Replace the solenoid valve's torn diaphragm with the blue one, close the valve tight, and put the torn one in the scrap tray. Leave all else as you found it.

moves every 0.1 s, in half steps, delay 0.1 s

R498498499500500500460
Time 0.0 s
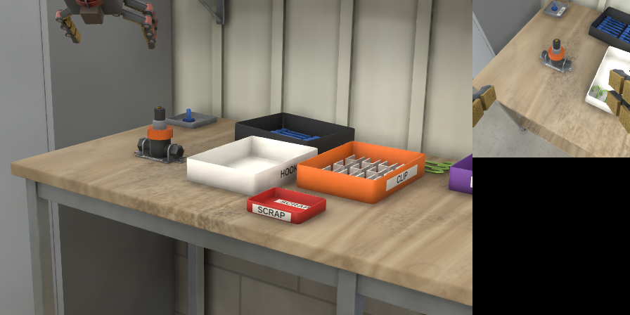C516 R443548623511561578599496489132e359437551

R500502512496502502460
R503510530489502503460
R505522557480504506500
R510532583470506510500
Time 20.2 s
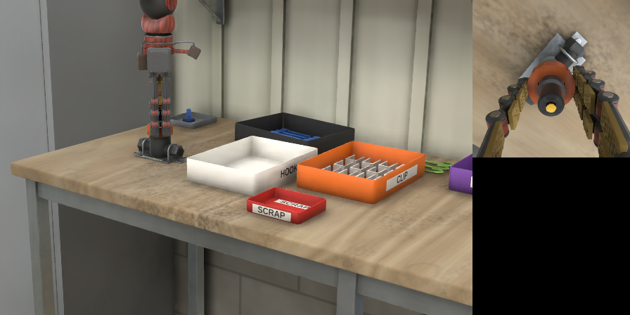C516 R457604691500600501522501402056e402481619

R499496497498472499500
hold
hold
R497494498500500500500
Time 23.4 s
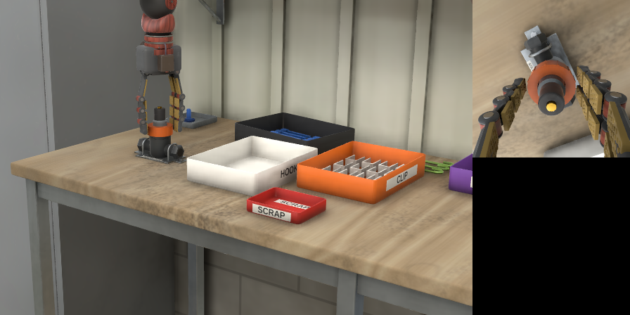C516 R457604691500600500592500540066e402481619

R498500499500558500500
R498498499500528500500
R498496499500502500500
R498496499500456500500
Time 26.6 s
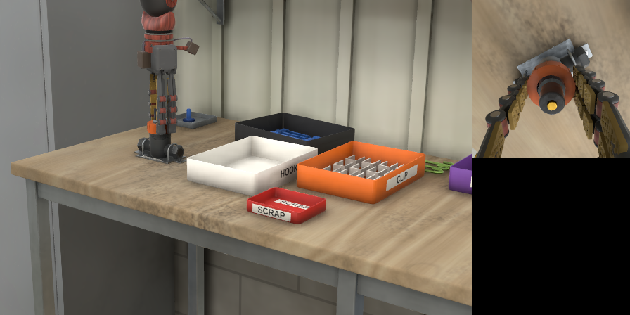C516 R458603691500600500547500412056e402481619

hold
hold
hold
R498474499
R497450498
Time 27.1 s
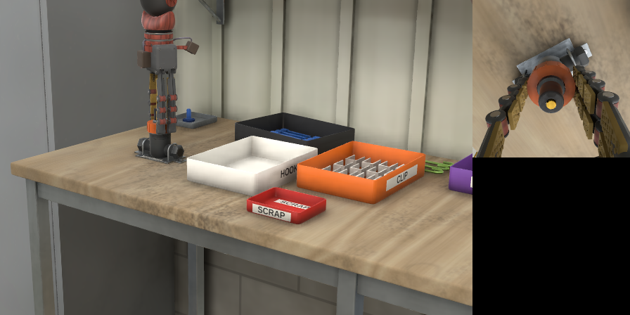C516 R457603691500600500547500412056e402481618

R497424493
R496420484
R496430465500504500500
R494452440500508500500
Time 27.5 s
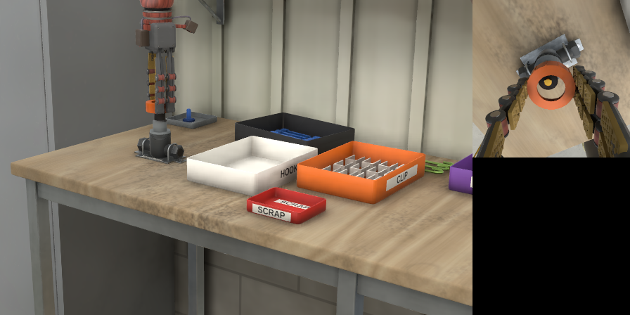C516 R457589689501600500547500412056e399474615

R491486410499512502500
R490510393499512502500
R489538395499512502500
R490554412500510500500
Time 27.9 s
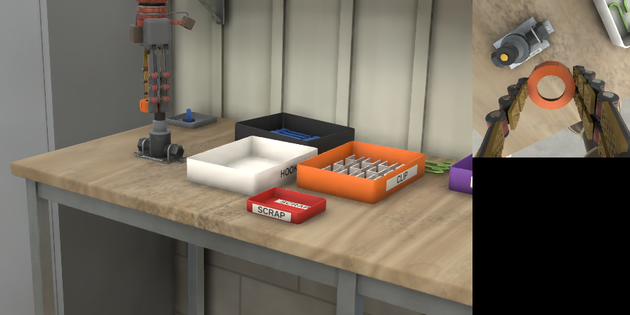C516 R456588671500600501540501408056e396465604

R493582442498508499500
R495600469
R496604488
R498592496
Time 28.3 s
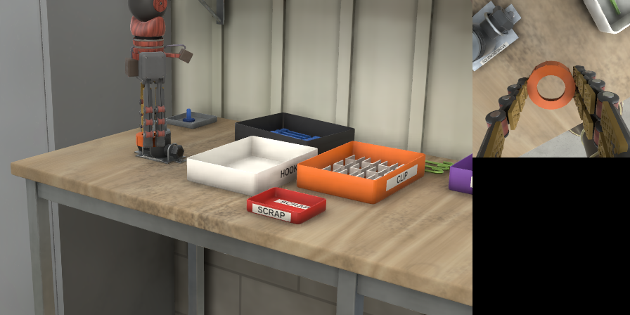C516 R455605660500600500536500407056e399467602

R497564498
R498538496501500498514
R497514498
hold
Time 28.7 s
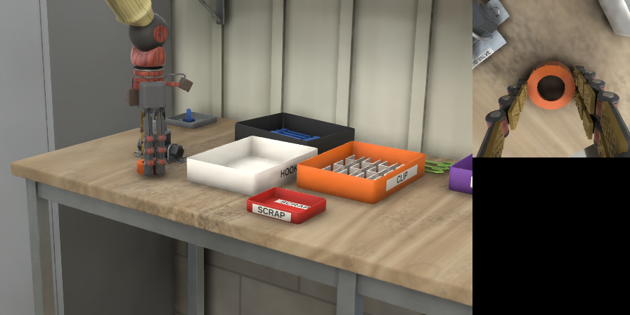C516 R455618660500600500536500407056e403475606

hold
Re515498514
hold
hold
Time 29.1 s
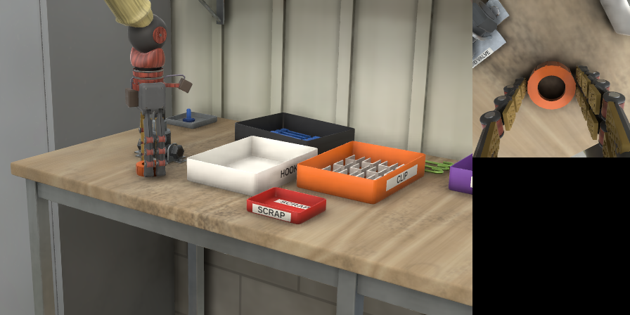C516 R455618660500600500536500407068e403475607

hold
hold
hold
hold
R499476502504500490500
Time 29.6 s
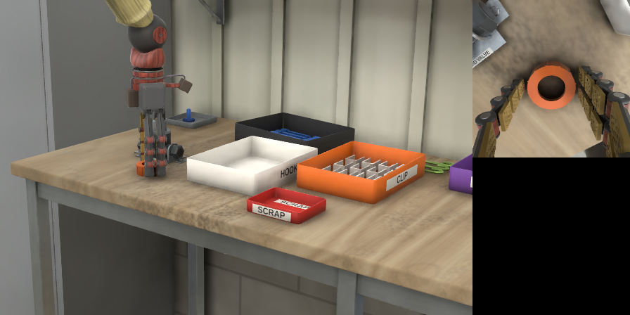C516 R455618660500600500536500407070e403474607

R500454504509498482500
R498434508512496472500
R496430507513496468500
R496430514512496465500
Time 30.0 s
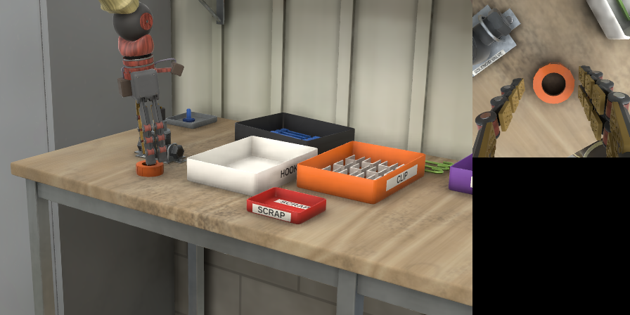C516 R455610661514599506538500407070e397468603

R498434518512496465500e447462479
R497440524514496466500e451472484
R497444528514496466490
R493452531514496466500
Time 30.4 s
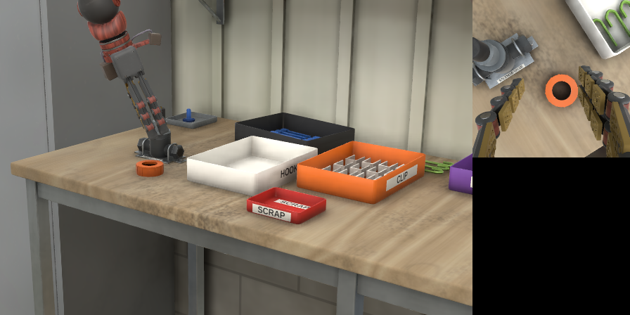C516 R455597666537592516540500408070e386459597

R493454535516496465500
R492462540516496465500
R492468547516496465500
R490478555516496465500
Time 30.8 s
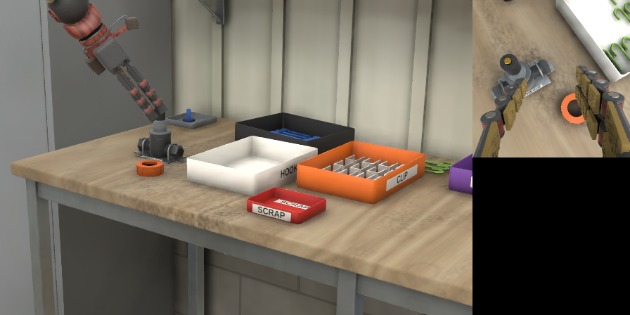C516 R453589673556578526543499410060e375461592

R491486558518496467500
R489494552515496472500
R493498542512496477500
R496498526508498486500
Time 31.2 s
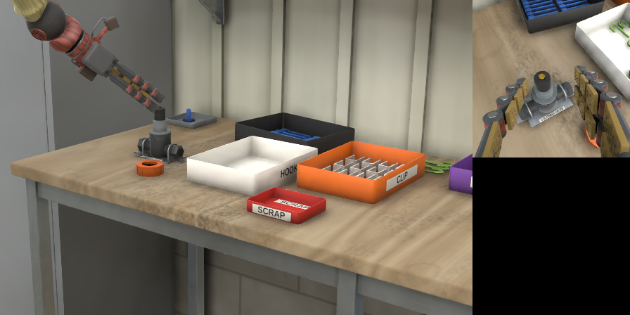C516 R450587685570562535545499411060e368473590

hold
hold
hold
hold
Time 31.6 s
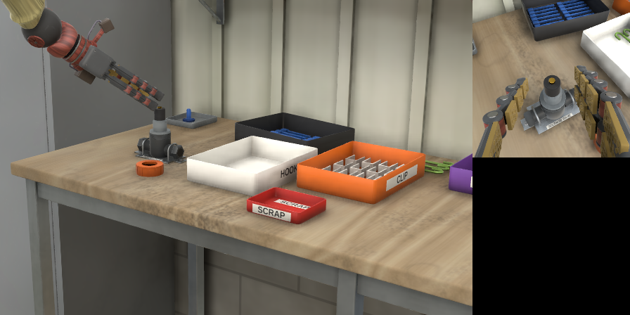C516 R450587687573558537546500411060e367477591

hold
R502498497
R502498497
R502498497
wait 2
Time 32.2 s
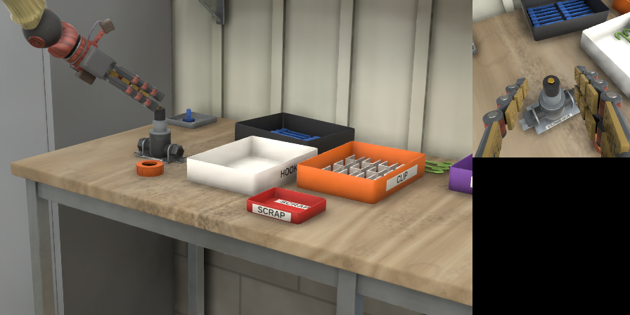C516 R450587687573558537546500411060e367478591

R512512503500500500483
R523528509
R528534512
R523526509
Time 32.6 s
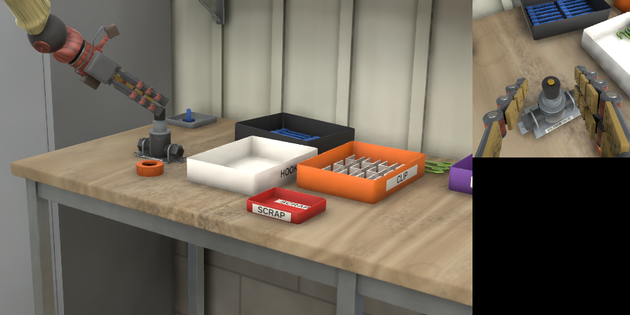C516 R453591689572558537545500411060e369480593

R512512503
hold
hold
R499496497500500500477
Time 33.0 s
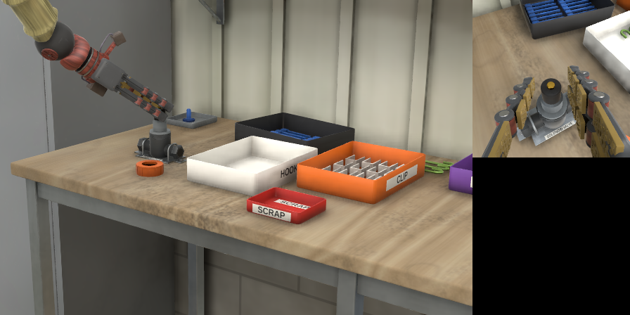C516 R456594690573558537546500411043e371483595

hold
hold
hold
hold
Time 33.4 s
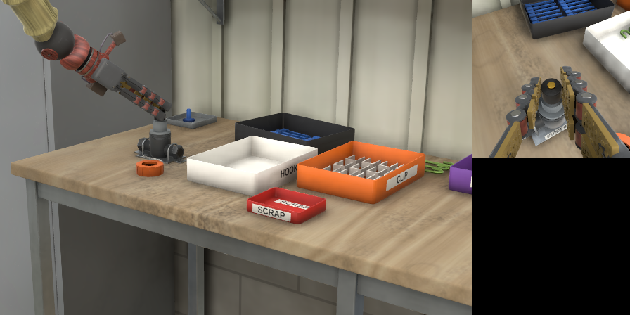C516 R456594690573558537546500411025e371483595

hold
R499496497500500500495
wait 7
R499496497
hold
hold
R499474497
R498454496
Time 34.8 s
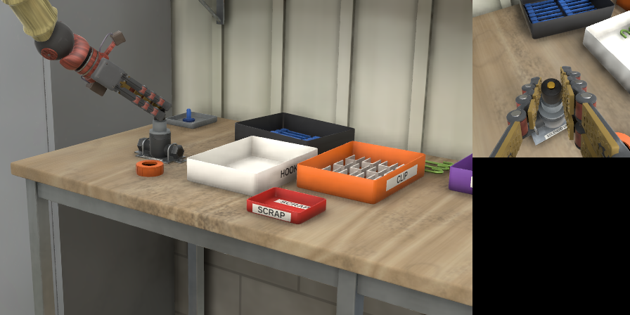C516 R456594690573558537546500411024e371483595

R486442492
R470454484500498500500
R444478473500494500500
R423502465500492500500
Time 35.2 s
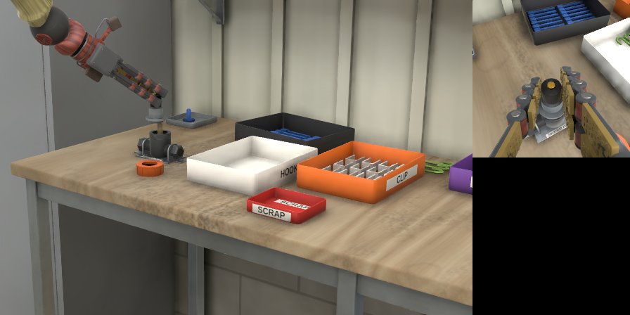C516 R453585689572558537546500411024e368477591

R407518457500490500500
R407526457500490500500
R416542461500492500500e475510480
R434560469500494500500e489516507
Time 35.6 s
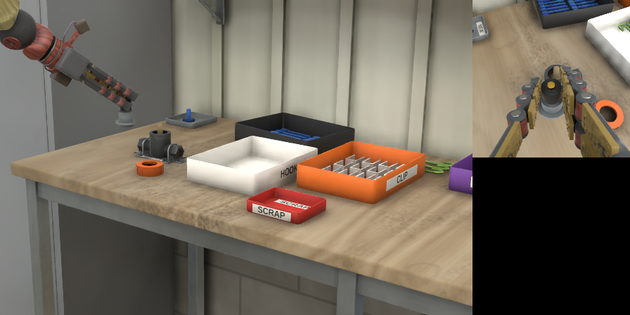C516 R435588681570558542552500414024e360475582

R460574480500496500500e501524536
R484576492e512526549
R496562495e513526543
R499538495502498501522e508522526
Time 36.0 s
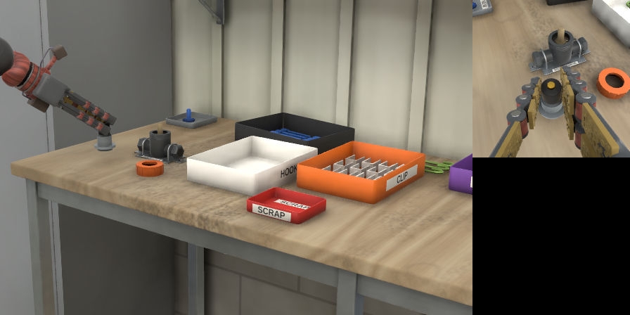C516 R426602677569558544554499416024e359479586

R499512495
hold
hold
hold
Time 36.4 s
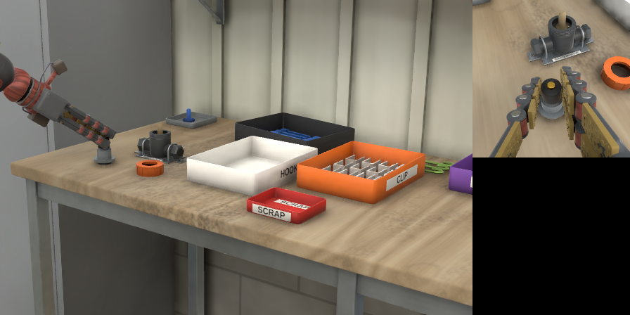C516 R425607677568557545555500416024e360482589

hold
hold
hold
hold
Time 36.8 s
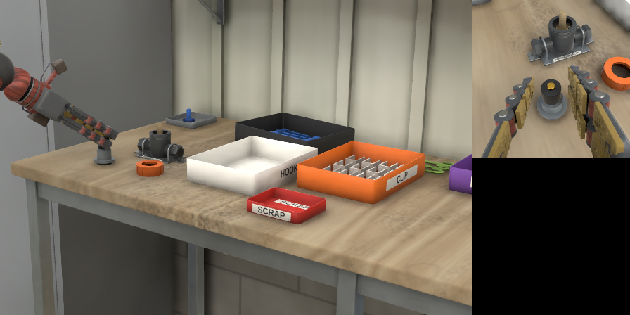C516 R425607677568558545555500416047e360482589

hold
R498474496
R497450493
R504428498500502500500
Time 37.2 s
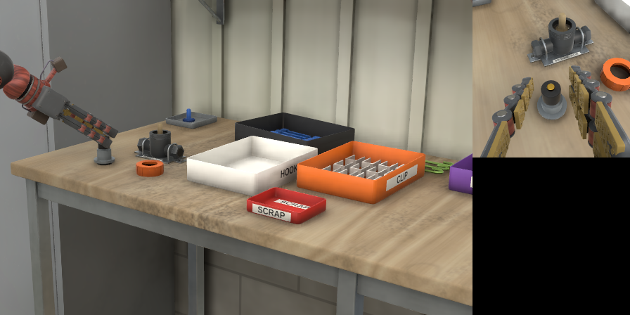C516 R425604677568557545555500416046e360481588

R518430502500504500492
R546448517500506500500
R572476528500508500500
R592496537501512498500
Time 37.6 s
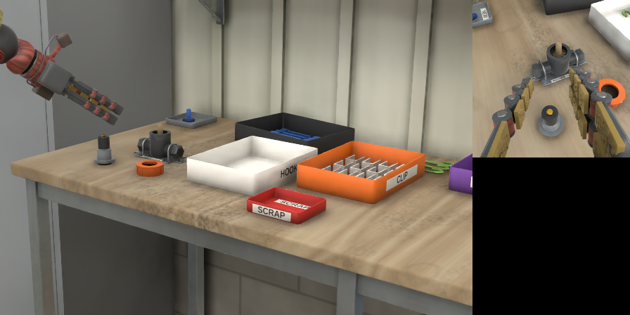C516 R431593679570558543552500415046e360473585

R594504539501512498500
R578506529502508497500
R557500518502506497500
R527498505
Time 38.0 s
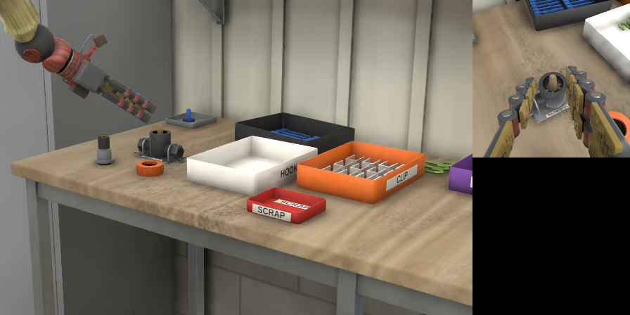C516 R448595686573557538546500411038e368477595

R509494501
hold
hold
hold
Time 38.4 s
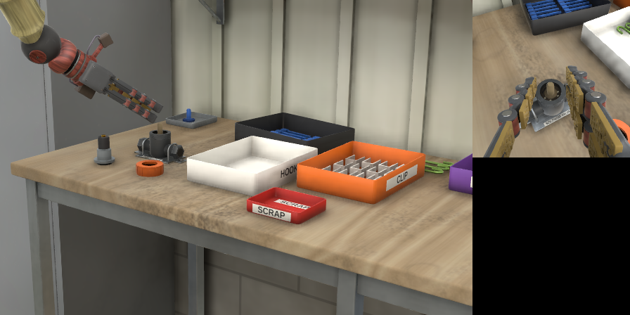C516 R450594687574556538545500411038e369478596

hold
hold
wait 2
R510512506500500500491
R520528513
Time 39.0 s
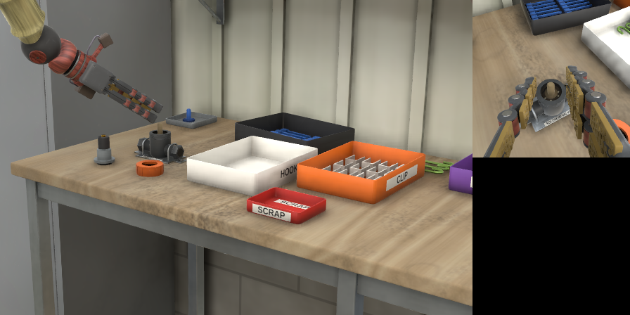C516 R450594687574556538546500411038e369479596

R527534514
R523526509
R512512503
hold
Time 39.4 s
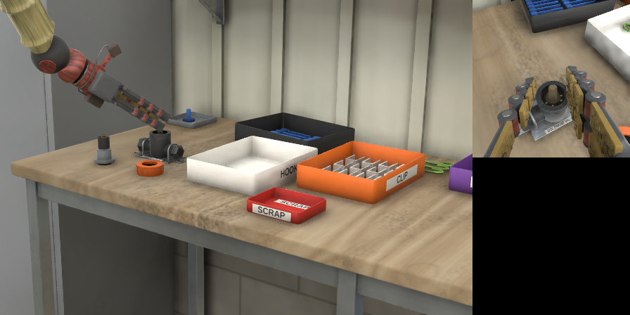C516 R455601690574556537545500411038e373484601

hold
hold
R501498498500500500473
hold
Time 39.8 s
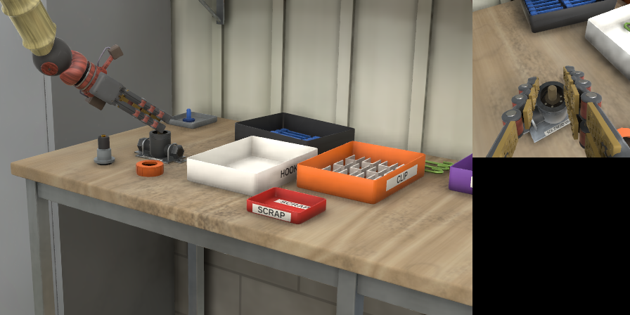C516 R455601690574556538546500411029e373484601

hold
R500496496
hold
hold
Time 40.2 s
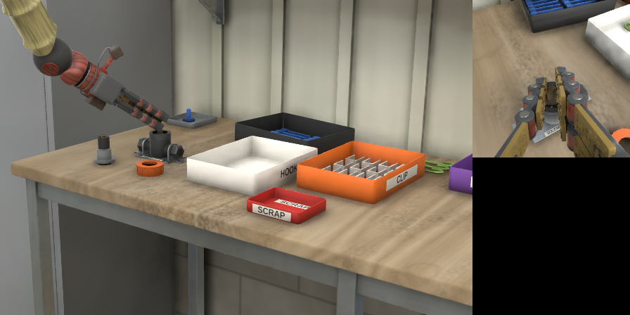C516 R455601690574556538546500411011e373484601

R499496497500500500497
R499496497500500500497
R499496497500500500497
R501496498500500500497
R501498498500500500497
R501498498500500500497
R499496497502500501497
R499496497502500501497
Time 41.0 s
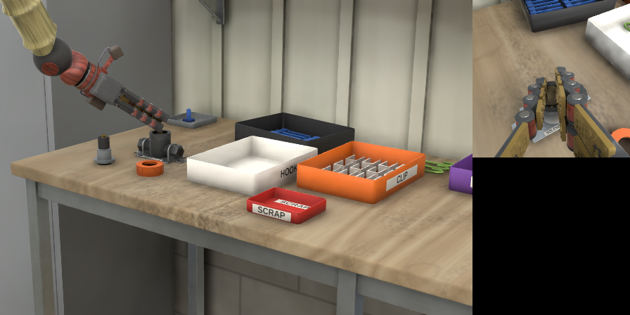C516 R455601690574556537545499411011e373484601

R499496497500500500497
hold
hold
R502474497500500500497
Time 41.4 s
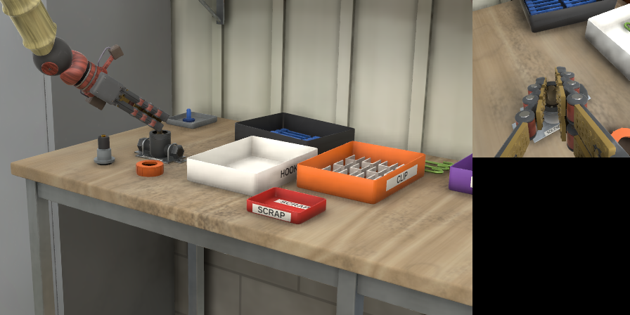C516 R455601690574556537545500411011e373484601

R505452491500502500497
R516444477502504501500
R528458458500508500497
R546478437500512500497
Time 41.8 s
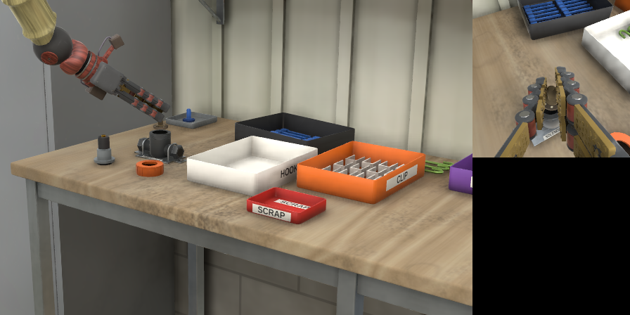C516 R456594688574556537545500410011e372480598

R561492420500516500500
R568500408500518500497
R569500406501518498500
R567498405501520498500
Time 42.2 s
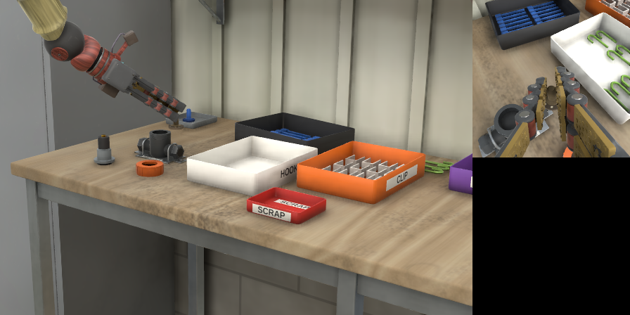C516 R467592674577557530536500407011e375477592

R567500405500520500500
R568498408498520499500
R568500408498518499500
R566500407498518499500
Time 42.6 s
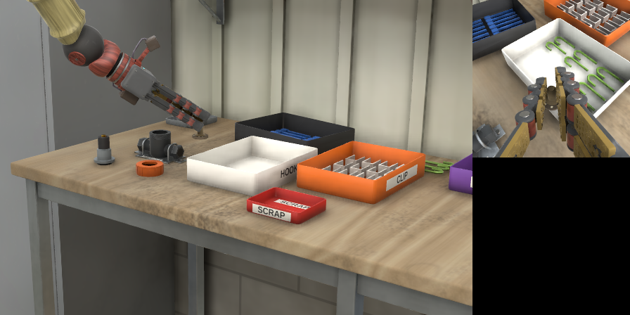C516 R482592655580556519523500403011e380477587

R566498407501518498500
R566498407501520498500e529510483
R566498407500520500500e533512485
R565498409498520499500e536510487
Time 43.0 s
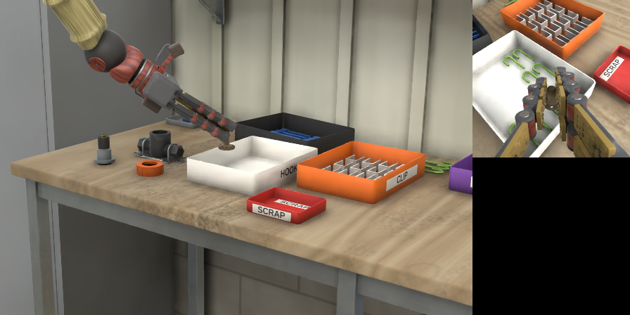C516 R496593636582556509511501401011e385478582

R565498409498518499500e536512487
R565502409498518499500
R565502409501518498500
R563512412501520498500
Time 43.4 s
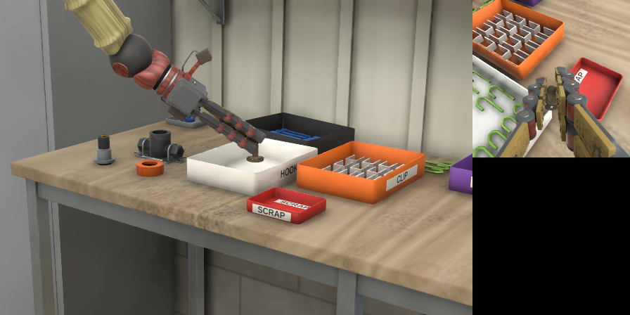C516 R510594618583556499498500400011e392480578

R556526420498520499500
R541536441498516499500
R525532464499510497500
R508518484
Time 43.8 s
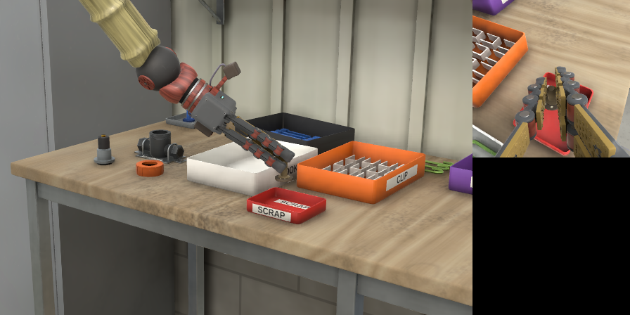C516 R522599602582556488486500401011e401485576

R497504493500502500500
R497494498
hold
R497498501
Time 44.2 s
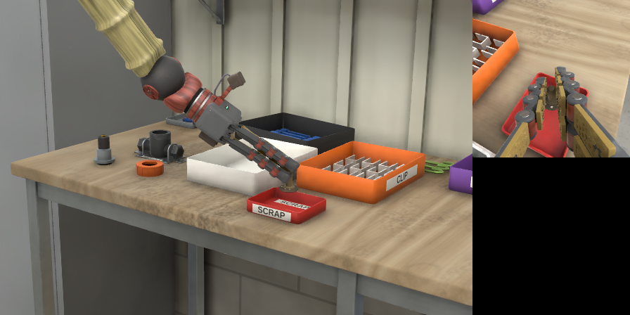C516 R523602599582556486483500401011e403487577

R494510506
R491522511
R491534511
R493536507
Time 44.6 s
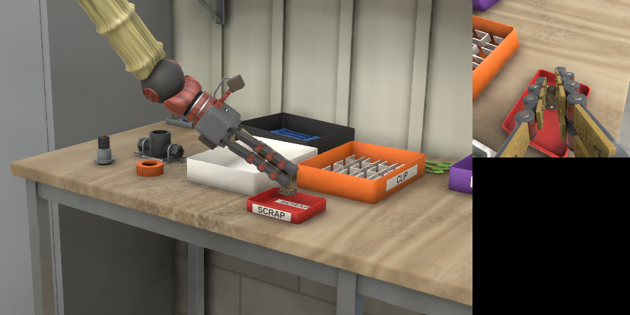C516 R523604600582556486483500401011e403488578

R495532501
R496520500501500498519
R497508498
hold
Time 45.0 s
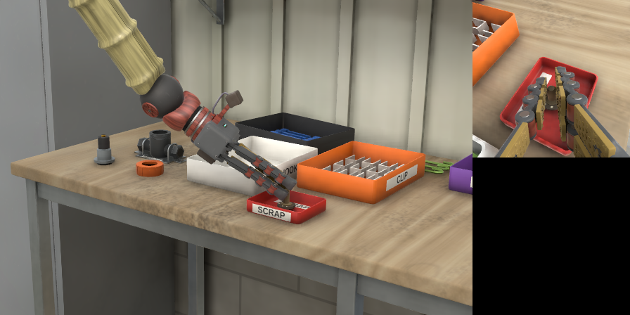C516 R522611602582556486483500401011e405493579

hold
hold
hold
hold
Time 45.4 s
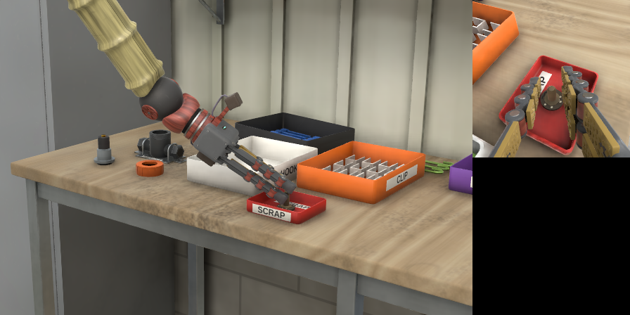C516 R522612602582556486483500401030e405494579

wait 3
R496494500
R494494499
hold
hold
